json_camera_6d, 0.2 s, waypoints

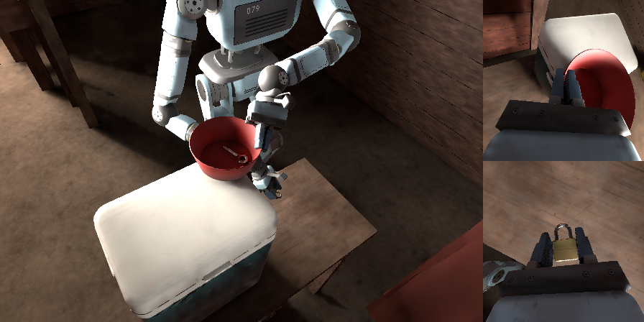R 132 123 1207, 53 69 48, -38 71 -60, 39. L 52 -42 775, -18 98 -9, -96 -20 -22, 5. Camera 1089, 4 -63 -78
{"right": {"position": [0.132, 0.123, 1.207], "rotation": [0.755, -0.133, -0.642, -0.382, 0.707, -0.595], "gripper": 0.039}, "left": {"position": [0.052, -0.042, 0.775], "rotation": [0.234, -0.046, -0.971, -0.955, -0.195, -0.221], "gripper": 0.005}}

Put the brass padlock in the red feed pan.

{"right": {"position": [0.117, 0.105, 1.194], "rotation": [0.755, -0.132, -0.642, -0.381, 0.708, -0.594], "gripper": 0.029}, "left": {"position": [0.051, -0.042, 0.775], "rotation": [0.234, -0.047, -0.971, -0.956, -0.195, -0.221], "gripper": 0.000}}
